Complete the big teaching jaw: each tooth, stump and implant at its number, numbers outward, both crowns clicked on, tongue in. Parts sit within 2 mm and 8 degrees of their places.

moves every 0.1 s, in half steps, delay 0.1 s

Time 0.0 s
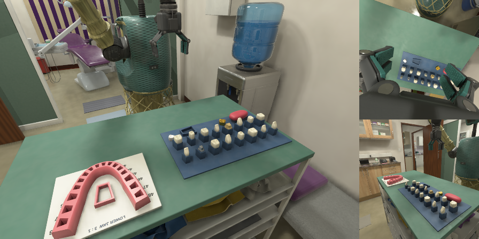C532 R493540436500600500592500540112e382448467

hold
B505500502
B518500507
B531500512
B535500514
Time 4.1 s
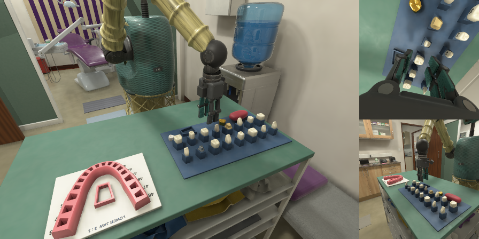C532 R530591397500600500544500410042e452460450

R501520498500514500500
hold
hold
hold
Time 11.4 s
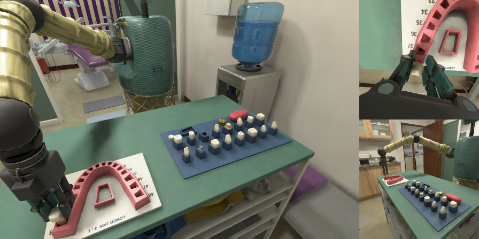C532 R430597309500600500598500520027e379501411

R502522501
R502516501
R502512501
R502508501
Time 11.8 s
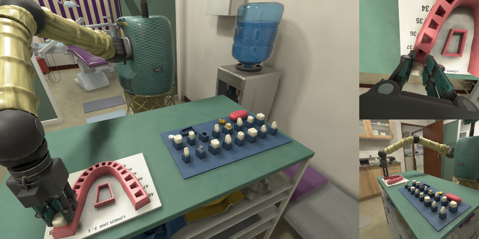C532 R430602309500600500598500520027e380503410

R502504501
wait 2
R502502501500500500510
R502500501500500500508
R502498501e494506498
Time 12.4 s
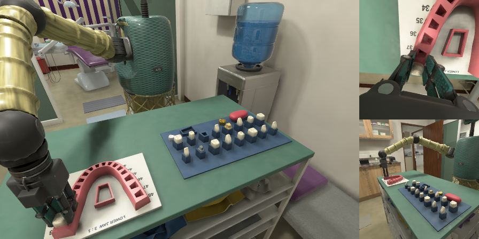C532 R430603309500600500598500520033e380503410

R502490501
R502476501
R503460502500502500508
R515448510500506500500
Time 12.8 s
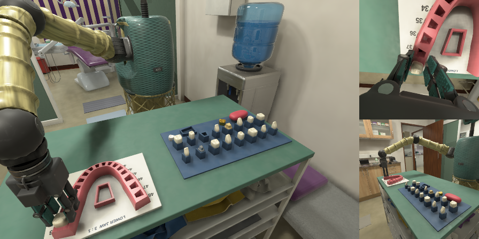C532 R430600309500600500598500520035e379502411

R531444522500510500500
R557456540500514500500
R580472554500518500500e528458515
R591486562502520501500e535464513
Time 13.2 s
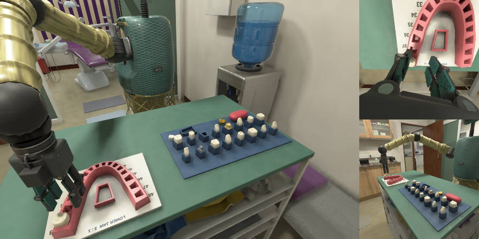C532 R439590315501600500599500511043e382493414

R591496562502520501500e541466512
R589498561500520500500e544466514
R590498563500522500500e547468513
R592498564501522498500e550470513
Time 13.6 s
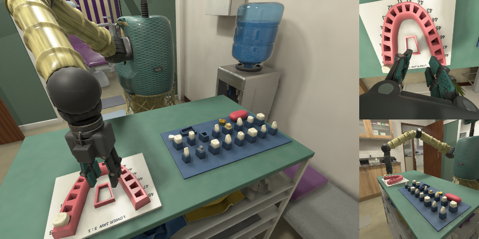C532 R458589328500600500600500495043e392486417

R591498562501520498500e554472514
R589500561500520500500e556474515
R589500561500520500500
R591500562501520498500
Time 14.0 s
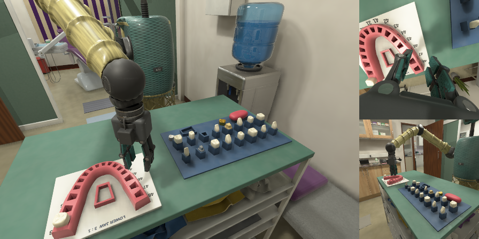C532 R478589342499600500598501480043e405479420

R590498563501520498500e562478519
R590498563500520500500e562482519
R589498561500520500500
R591500562501520498500
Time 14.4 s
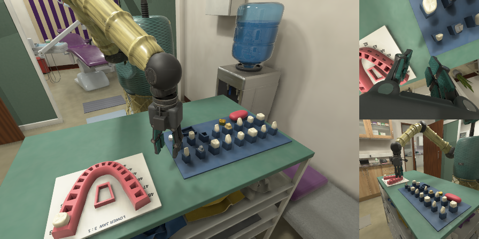C532 R497589355499600500594501465043e419475425

R591500562501520498500
R590500563501520498500e568488526
R590500563498522499500e568492526
R591500562498522499500
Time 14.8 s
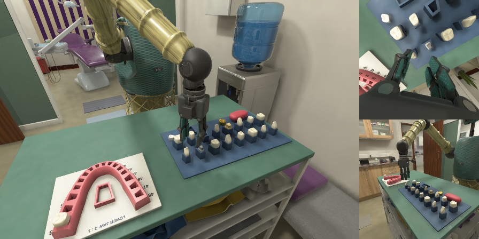C532 R516589368500600500587500451043e435472431

R591498562501520498500
R589498561501520498500
R588500562500520500500e570500532
R590500563500520500500e569504534
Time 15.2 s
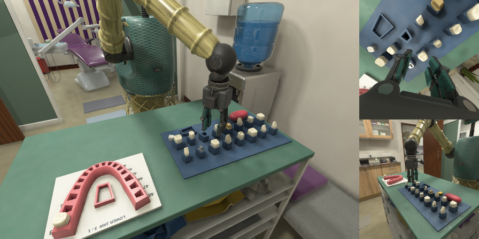C532 R536589381500600500578500437043e451471438

R591500562501520498500e570506537
R588500562501520498500e570508540
R588500562500520500500e569510541
R588500562498520499500e569512541
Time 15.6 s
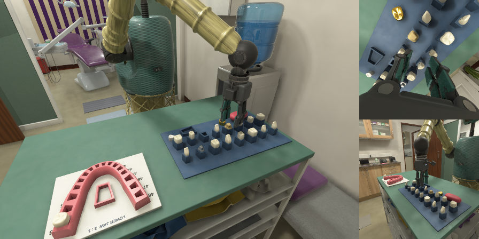C532 R555589394500600500568500426043e467473446

R591500562498520499500e568516543
R588500562501520498500
R588500562501520498500e557526530
R588500562500522500500e543536508
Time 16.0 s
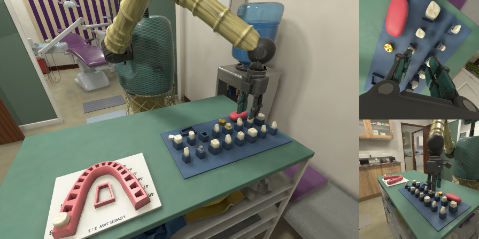C532 R575589407500600500556500417043e481477455

R588504559500522500500e540546499
R583516556500520497500e541552497
R574526552500518497500e543550506
R548534536500512500500e530544499
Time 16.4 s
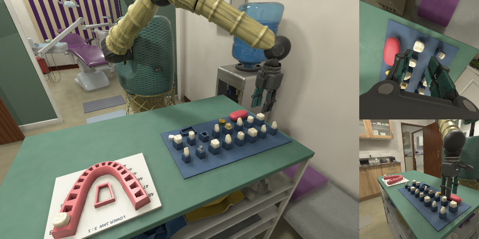C532 R593591419500600500542500409043e490488455

R523534516500506500500e512534486
R506524502e499520484
R498508499
hold
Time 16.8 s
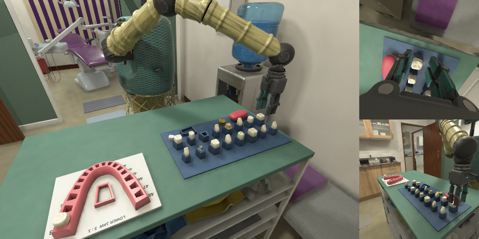C532 R598597422499600500538500407043e492493453

hold
hold
hold
R498500499
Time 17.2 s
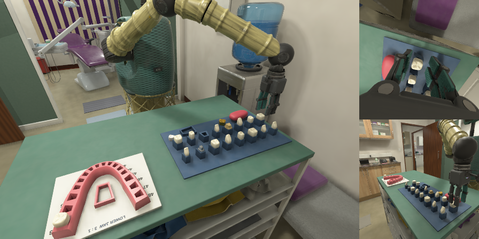C532 R598597423500600500538500408043e492493453

R498498499
hold
R498500499
hold
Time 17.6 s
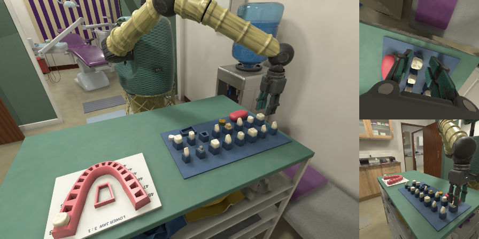C532 R598597422500600500538500408043e492493453

hold
R499510502
R499520502
R499530502
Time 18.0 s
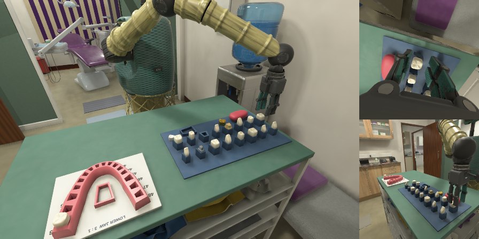C532 R597598422500600500538500408043e492494453

R499530502
R499524502
R500514500
R500508500
